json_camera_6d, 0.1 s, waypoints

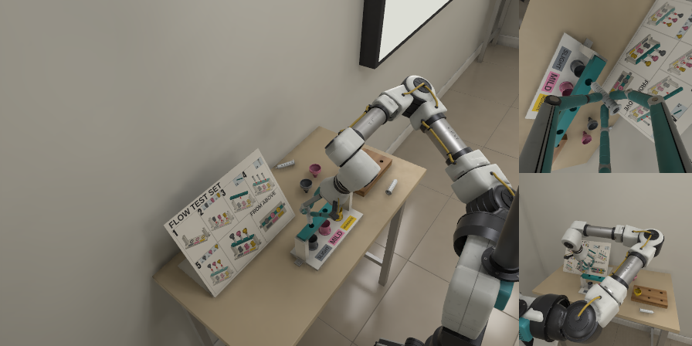R 157 117 1203, -32 42 85, -71 -70 8, 15, tips 0 -13 199, 14 7 199, -13 6 199. Base. Camera 1133, -11 -71 -69
{"arm": {"position": [0.157, 0.117, 1.203], "rotation": [-0.622, 0.579, -0.527, -0.714, -0.696, 0.078], "gripper": 0.015, "thumb": [0.000, -0.013, 0.199], "index": [0.014, 0.007, 0.199], "middle": [-0.013, 0.006, 0.199]}, "base": [0.000, 0.000, 0.000]}

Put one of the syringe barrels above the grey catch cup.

{"arm": {"position": [0.157, 0.120, 1.205], "rotation": [-0.603, 0.597, -0.529, -0.731, -0.679, 0.067], "gripper": 0.001, "thumb": [0.000, -0.012, 0.198], "index": [0.009, 0.006, 0.198], "middle": [-0.008, 0.005, 0.198]}, "base": [0.000, 0.001, 0.000]}
